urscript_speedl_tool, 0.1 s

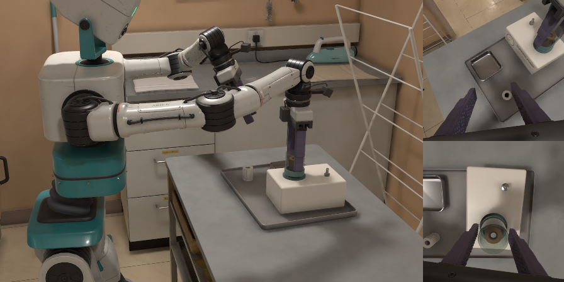R 229 623 1470, 0 100 0, 15 0 -99, 61. L 117 555 1670, 45 89 -8, -16 0 -99, 70. Base. Camera 758, 0 36 93, 100 0 0

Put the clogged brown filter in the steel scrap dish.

speedl(in_tool([0.000, 0.000, 0.000, 0.00, 0.00, 2.04]), a=5) # right
rq_move(134) # right
speedl(in_tool([0.000, 0.000, 0.000, 0.00, 0.00, 0.00]), a=5) # left
rq_move(115) # left
set_base([0.000, 0.000, 0.00])
